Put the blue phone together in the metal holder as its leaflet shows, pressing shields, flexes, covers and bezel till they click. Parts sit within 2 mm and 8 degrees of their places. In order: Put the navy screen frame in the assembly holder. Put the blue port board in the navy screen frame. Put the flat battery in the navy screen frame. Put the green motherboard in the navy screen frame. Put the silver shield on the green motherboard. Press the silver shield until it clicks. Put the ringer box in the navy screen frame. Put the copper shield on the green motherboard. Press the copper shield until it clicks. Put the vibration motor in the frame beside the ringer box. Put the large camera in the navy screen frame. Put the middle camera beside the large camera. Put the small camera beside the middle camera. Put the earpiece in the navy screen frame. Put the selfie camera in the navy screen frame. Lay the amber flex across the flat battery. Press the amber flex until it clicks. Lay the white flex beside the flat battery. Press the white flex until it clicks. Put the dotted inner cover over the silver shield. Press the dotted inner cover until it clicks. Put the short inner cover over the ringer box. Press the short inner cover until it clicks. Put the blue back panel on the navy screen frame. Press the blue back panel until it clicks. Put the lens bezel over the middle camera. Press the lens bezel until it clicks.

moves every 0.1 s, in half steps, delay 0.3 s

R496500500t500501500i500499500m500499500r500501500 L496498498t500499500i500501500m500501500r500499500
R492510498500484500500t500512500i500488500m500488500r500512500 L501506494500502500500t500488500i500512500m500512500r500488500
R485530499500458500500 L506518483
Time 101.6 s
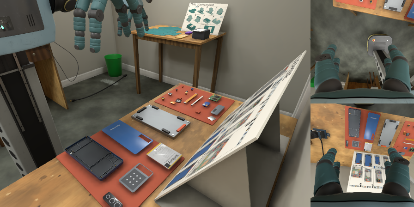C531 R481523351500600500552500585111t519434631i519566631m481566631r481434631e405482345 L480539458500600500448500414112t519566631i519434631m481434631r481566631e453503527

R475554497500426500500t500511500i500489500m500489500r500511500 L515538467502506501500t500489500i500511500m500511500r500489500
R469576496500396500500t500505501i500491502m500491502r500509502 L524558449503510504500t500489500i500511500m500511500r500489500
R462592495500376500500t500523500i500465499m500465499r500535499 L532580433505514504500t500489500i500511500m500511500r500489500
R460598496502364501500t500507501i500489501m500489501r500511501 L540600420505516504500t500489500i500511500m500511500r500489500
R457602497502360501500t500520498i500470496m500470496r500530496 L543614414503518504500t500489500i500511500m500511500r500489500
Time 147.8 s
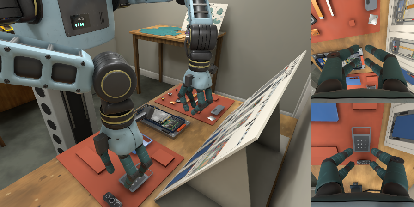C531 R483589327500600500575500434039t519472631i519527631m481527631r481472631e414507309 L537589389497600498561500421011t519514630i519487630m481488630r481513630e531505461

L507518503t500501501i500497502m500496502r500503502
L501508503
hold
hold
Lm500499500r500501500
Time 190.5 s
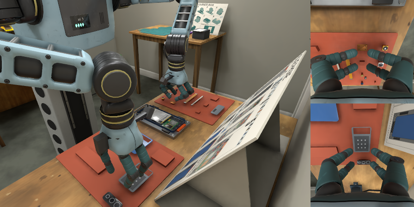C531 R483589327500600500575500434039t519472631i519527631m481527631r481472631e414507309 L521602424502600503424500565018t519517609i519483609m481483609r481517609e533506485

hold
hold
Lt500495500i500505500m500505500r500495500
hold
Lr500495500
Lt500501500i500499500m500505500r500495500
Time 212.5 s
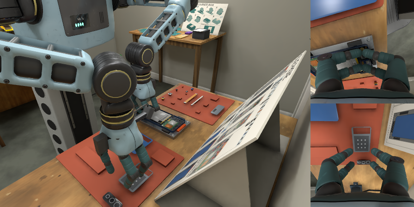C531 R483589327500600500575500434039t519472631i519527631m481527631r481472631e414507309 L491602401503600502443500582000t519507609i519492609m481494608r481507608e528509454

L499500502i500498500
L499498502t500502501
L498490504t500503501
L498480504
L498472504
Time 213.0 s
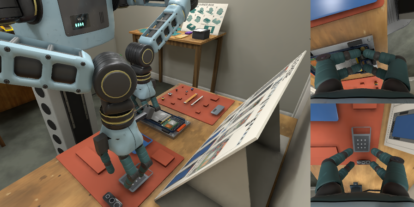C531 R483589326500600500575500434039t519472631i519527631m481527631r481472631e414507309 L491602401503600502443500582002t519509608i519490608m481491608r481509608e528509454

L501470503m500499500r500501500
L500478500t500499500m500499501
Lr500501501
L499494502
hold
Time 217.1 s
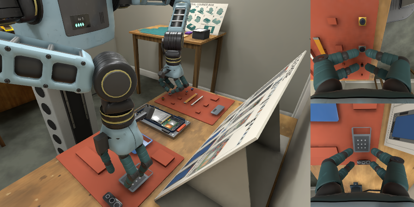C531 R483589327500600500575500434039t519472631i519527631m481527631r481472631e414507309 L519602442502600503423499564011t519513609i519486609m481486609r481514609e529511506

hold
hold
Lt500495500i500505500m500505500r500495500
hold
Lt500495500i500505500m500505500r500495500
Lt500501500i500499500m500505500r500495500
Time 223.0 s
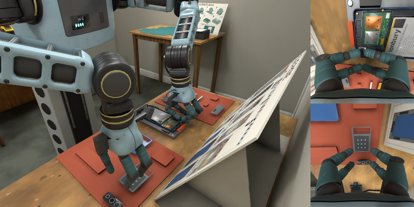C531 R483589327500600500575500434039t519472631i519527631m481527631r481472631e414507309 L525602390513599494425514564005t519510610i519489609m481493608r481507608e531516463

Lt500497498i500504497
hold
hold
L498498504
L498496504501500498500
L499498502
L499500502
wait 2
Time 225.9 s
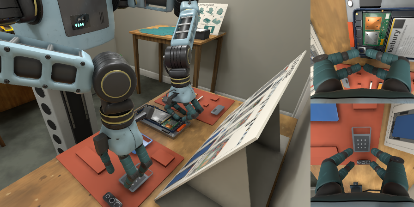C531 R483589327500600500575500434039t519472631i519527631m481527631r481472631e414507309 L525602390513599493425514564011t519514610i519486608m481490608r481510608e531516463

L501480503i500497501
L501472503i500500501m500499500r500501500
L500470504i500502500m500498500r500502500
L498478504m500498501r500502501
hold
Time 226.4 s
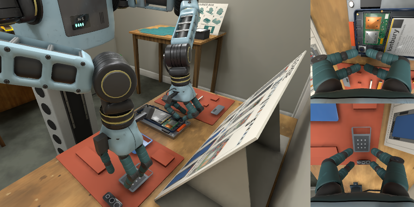C531 R483589327500600500575500434039t519472631i519527631m481527631r481472631e414507309 L525600390513599493424514564014t519514610i519484609m481489608r481511608e531515463

L499494502
hold
Lt500499499m500499500
hold
L498496504m500501500
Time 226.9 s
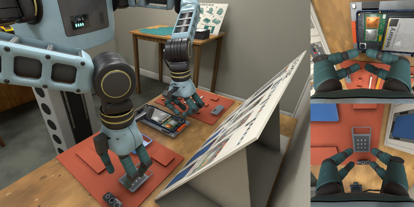C531 R483589327500600500575500434039t519472631i519527631m481527631r481472631e414507309 L525597390513599493424514564011t519514609i519486609m481487609r481513609e531513464

L497484512t500499500i500501500m500501500
L492472527502500501500
L479470563505500504500
L467476602507500508500
L455486638510500511500
L449496659512500512500
L445504662512500512500
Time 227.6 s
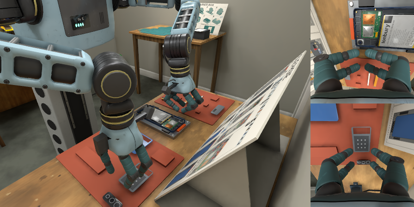C531 R483589326500600500575500434039t519472631i519527631m481527631r481472631e414507309 L523594396512599494424513564009t519512609i519487609m481488609r481513609e533510470

L448514652512500512500e492496611
L458526617510500511500e490500582
L471534579e491508551
L484528543
hold
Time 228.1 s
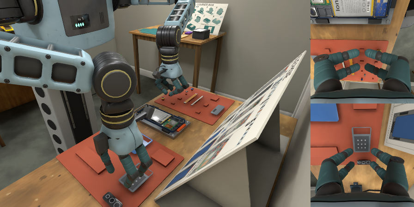C531 R483589327500600500575500434039t519472631i519527631m481527631r481472631e414507309 L515593422506600500424504565009t519512609i519487609m481488609r481513609e533509489

hold
hold
hold
hold
L497510501500498500500
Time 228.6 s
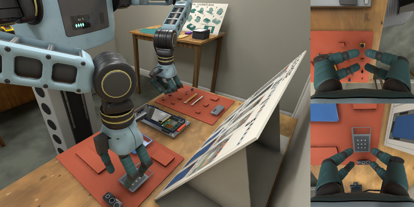C531 R483589327500600500575500434039t519472631i519527631m481527631r481472631e414507309 L511598432502600503424500565009t519512609i519487609m481488609r481513609e532510496

L497522501
L497530501
L497532501500498500500
L499524502
hold
hold
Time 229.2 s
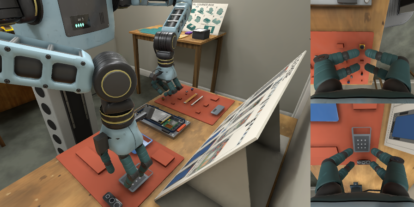C531 R483589327500600500575500434039t519472631i519527631m481527631r481472631e414507309 L511601432502600503423500564009t519512609i519487609m481488609r481513609e532511495

hold
hold
Lt500495500i500505500m500505500r500495500
hold
Lt500495500i500505500m500505500r500495500
Lt500501500i500499500m500505500r500495500
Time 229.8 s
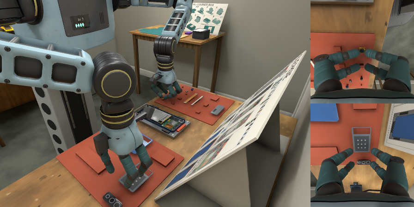C531 R483589327500600500575500434039t519472631i519527631m481527631r481472631e414507309 L511604432502600503423500564009t519512609i519487609m481488609r481513609e532513494

Lt500499499i500501499m500500499r500499499
Lt500498498i500504497m500502498r500498498
L499500502t500497499i500504498m500502498r500498498
L499492502t500497499
L499486502
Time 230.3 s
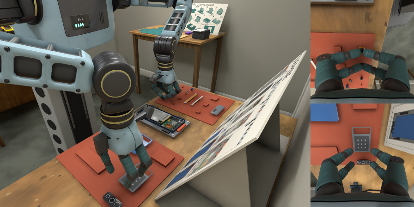C531 R483589327500600500575500434039t519472631i519527631m481527631r481472631e414507309 L511604432502600503423500564003t519509609i519490609m481493609r481507609e532513494

L499480502
L499478502
L499484502
L499490502
hold
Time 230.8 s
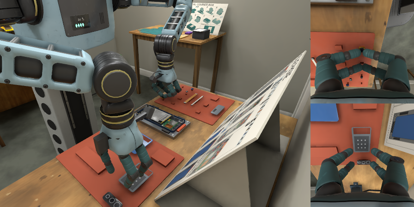C531 R483589327500600500575500434039t519472631i519527631m481527631r481472631e414507309 L511602432502600503423500564002t519508609i519490609m481494608r481507608e532512495

hold
hold
L499480497
L502462486
L513458449499500497500
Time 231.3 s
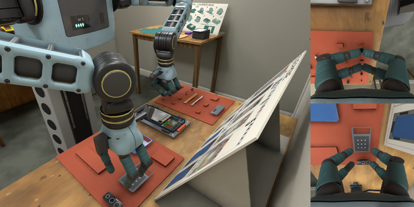C531 R483589327500600500575500434039t519472631i519527631m481527631r481472631e414507309 L511600432502600503423500564002t519508609i519490609m481494608r481507608e532511496

L526464408495502496500
L535478370494502493500
L539488348494502493500
L539500344494502493500
L536510353492500494500
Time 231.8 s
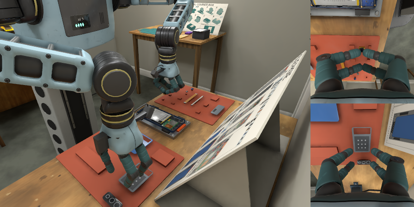C531 R483589327500600500575500434039t519472631i519527631m481527631r481472631e414507309 L514594424503600502423501564002t519508609i519490609m481494608r481507608e533509491

L525526390
L516538430
L507534466
hold
hold
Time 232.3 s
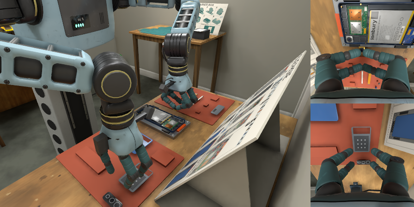C531 R483589326500600500575500434039t519472631i519527631m481527631r481472631e414507309 L521596396507600500424505564002t519508609i519490609m481494608r481507608e532512468

hold
hold
hold
L500506504498502499500
L500514504
L500516504
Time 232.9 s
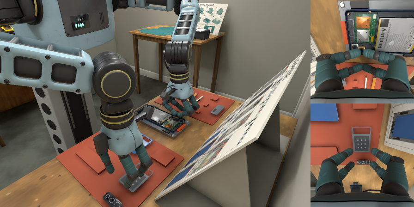C531 R483589327500600500575500434039t519472631i519527631m481527631r481472631e414507309 L522599393507600498424507564002t519508609i519490609m481494608r481507608e531515464

L499516502
L499510502
hold
hold
hold
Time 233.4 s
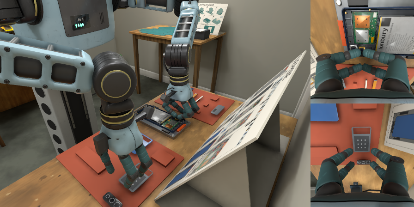C531 R483589327500600500575500434039t519472631i519527631m481527631r481472631e414507309 L522602393508600498424507565002t519508609i519490609m481494608r481507608e531516464

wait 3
Lt500499499i500503498m500501499r500499499
Lt500499500i500501500m500501500r500499500
Lt500502500i500498500m500498500r500502500
Lt500503500i500497500m500497500r500503500
Lm500496500r500503500
Li500499500
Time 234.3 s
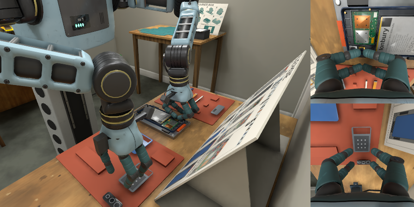C531 R483589327500600500575500434039t519472631i519527631m481527631r481472631e414507309 L522602393508600498424507565002t519508609i519490609m481493608r481507608e531516464

L499494502
L499486502r500501500
L499476502i500501500e502482501
L499472502
L499474502
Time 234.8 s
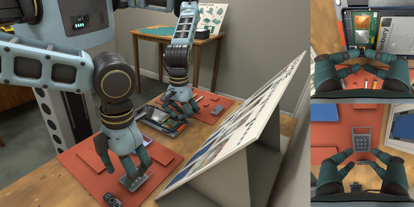C531 R483589327500600500575500434039t519472631i519527631m481527631r481472631e414507309 L522602393508600498424507565007t519511609i519488609m481490608r481510609e531516464

L499482502
hold
Lm500499501
hold
hold
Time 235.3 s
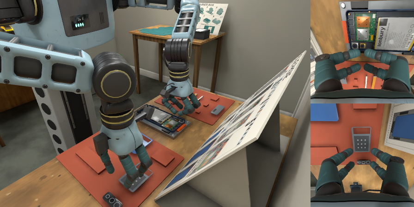C531 R483589327500600500575500434039t519472631i519527631m481527631r481472631e414507309 L522598393508600498424508565007t519511609i519489609m481489609r481511609e531513464

L500486509
L506472520
L518470551502500501500
L531474583504500502500
L544482618
L551488639505498504500
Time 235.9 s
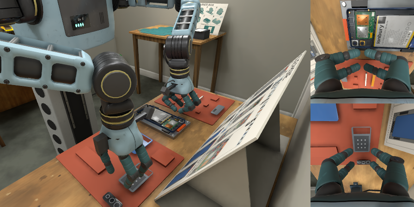C531 R483589326500600500575500434039t519472631i519527631m481527631r481472631e414507309 L522595395508600497424508565007t519511609i519489609m481489609r481511609e532512465

L556492653505498504500
L557498660506498505500
L559504661e470490638
L557510660505500504500
L553514649505500504500
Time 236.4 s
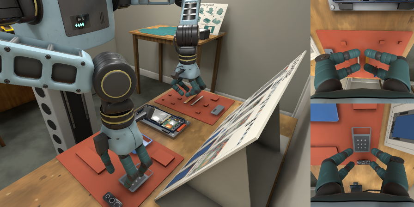C531 R483589327500600500575500434039t519472631i519527631m481527631r481472631e414507309 L532592418506600500424505564007t519511609i519489609m481489609r481511609e533508486

L548516633505500504500
L535524599
L521530563504498502500
L509526533
L504516515
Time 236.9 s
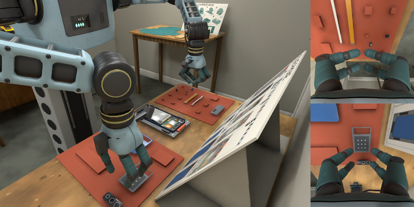C531 R483589327500600500575500434039t519472631i519527631m481527631r481472631e414507309 L543594447503600502424501564007t519511609i519489609m481489609r481511609e526508513

hold
hold
hold
hold
hold
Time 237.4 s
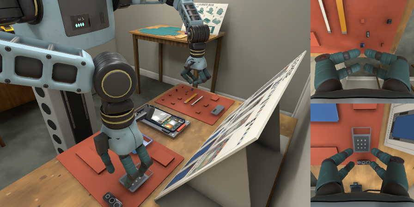C531 R483589327500600500575500434039t519472631i519527631m481527631r481472631e414507309 L545598453502600503423500564007t519511609i519489609m481489609r481511609e523509517

hold
L498498499
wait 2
L497510501
L497520501500498500500
L497530501
L497530501
L497522501
hold
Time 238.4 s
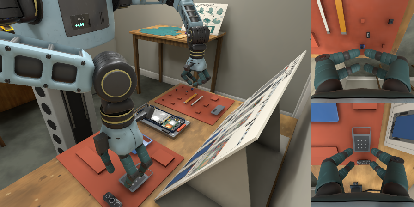C531 R483589327500600500575500434039t519472631i519527631m481527631r481472631e414507309 L545601453502600503423500563007t519511609i519489609m481489609r481511609e524510516

hold
L497502501
hold
hold
Lt500495500i500505500m500505500r500495501
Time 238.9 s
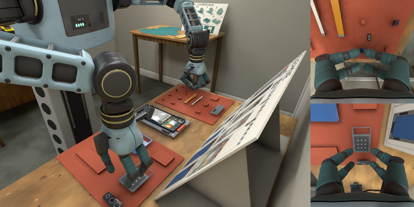C531 R483589327500600500575500434039t519472631i519527631m481527631r481472631e414507309 L545603453502600503422500563007t519511609i519489609m481489609r481511609e525511515

hold
Lt500495500i500505500m500505500r500495500
Lt500499499i500501499m500501499r500500499
Lt500498497i500503497m500502497r500498497
Lt500498498
Li500504497m500503498r500497498
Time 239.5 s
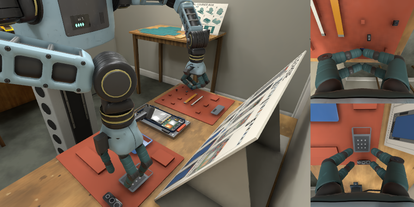C531 R483589327500600500575500434039t519472631i519527631m481527631r481472631e414507309 L545603453502600503422500563000t519508610i519492610m481493609r481507609e525511515

L499492502i500504498
L499484502
L498478499
L498476499
L498482499
hold
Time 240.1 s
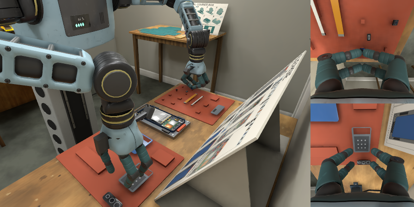C531 R483589327500600500575500434039t519472631i519527631m481527631r481472631e414507309 L545603453502600503422500563000t519508609i519492609m481493608r481506608e524511515

hold
hold
hold
L496480498
L493466488
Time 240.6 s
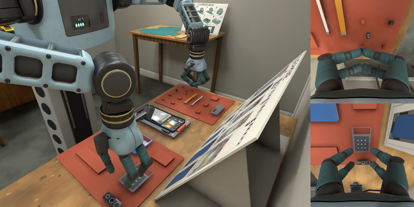C531 R483589327500600500575500434039t519472631i519527631m481527631r481472631e414507309 L545600453502600503422500563000t519508609i519492609m481493608r481506608e524510516

L479460457498500499500e513484477
L463466420e530486441
L448474387497502496500e542486411
L438482364497502496500
L433488356495502496500
L429494351
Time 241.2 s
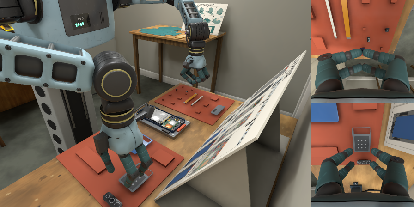C531 R483589327500600500575500434039t519472631i519527631m481527631r481472631e414507309 L541594445503600503422501563000t519508609i519492609m481493608r481506608e527507510

L429500351495502497500
L429506351493502497500
L431512357
L437516371494500495500e488522371
L452528404e485520400
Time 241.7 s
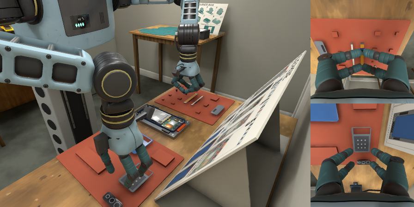C531 R483589327500600500575500434039t519472631i519527631m481527631r481472631e414507309 L529593417505600501423503564000t519508609i519492609m481493608r481506608e534509484

L470538442
L486532473
hold
hold
L499502502
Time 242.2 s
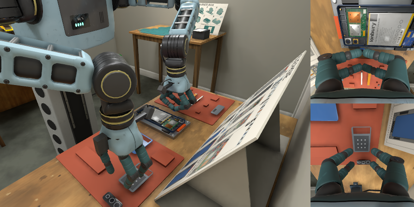C531 R483589326500600500575500434039t519472631i519527631m481527631r481472631e414507309 L519597396508600499424506564000t519508609i519492609m481493608r481506608e532512466

hold
hold
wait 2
L500500504
hold
hold
